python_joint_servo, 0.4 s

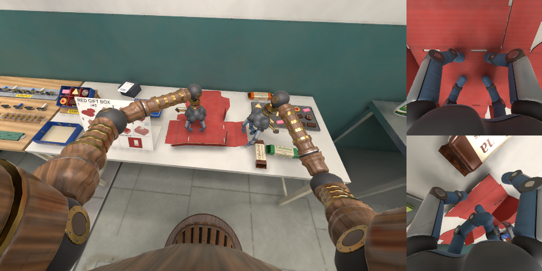R joints 49 41 -66 90 57 -98 -67, 695 -219 911, -2 34 -94, -5 94 34, 30, tips 0 -35 179, 90 0 179, 0 15 179, 26 0 114. L joints 28 64 -92 76 65 -82 -83, 747 109 871, 0 0 -100, 67 74 0, 69, tips 0 44 179, 44 0 179, -1 -44 178, -43 0 178. Torso joints 449. Base. Head 5 55. Camera 106 5 1683, 57 5 -82, 9 -100 0
right.servo_j([0.848, 0.716, -1.146, 1.562, 1.002, -1.708, -1.169])
right.gripper.move(0.030)
right.move_thumb(0.000, -0.035, 0.179)
right.move_index(0.090, 0.000, 0.179)
right.move_middle(0.000, 0.015, 0.179)
right.move_ring(0.026, 0.000, 0.114)
left.servo_j([0.494, 1.112, -1.600, 1.322, 1.126, -1.439, -1.440])
left.gripper.move(0.069)
left.move_thumb(0.000, 0.044, 0.179)
left.move_index(0.044, 0.000, 0.179)
left.move_middle(-0.001, -0.044, 0.178)
left.move_ring(-0.043, 0.000, 0.178)
torso.move(0.449)
base.move(0.000, 0.000, 0.000)
head.move(0.086, 0.961)

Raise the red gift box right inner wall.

right.servo_j([0.840, 0.698, -1.155, 1.536, 0.982, -1.680, -1.184])
right.move_thumb(0.000, -0.034, 0.179)
right.move_index(0.089, 0.000, 0.180)
right.move_middle(0.000, 0.016, 0.179)
left.servo_j([0.490, 1.096, -1.609, 1.303, 1.119, -1.417, -1.450])
left.gripper.move(0.073)
left.move_thumb(0.000, 0.046, 0.180)
left.move_index(0.042, -0.002, 0.179)
left.move_middle(0.000, -0.047, 0.181)
left.move_ring(-0.045, -0.002, 0.181)
torso.move(0.448)
base.move(0.000, 0.000, 0.001)
head.move(0.085, 0.961)
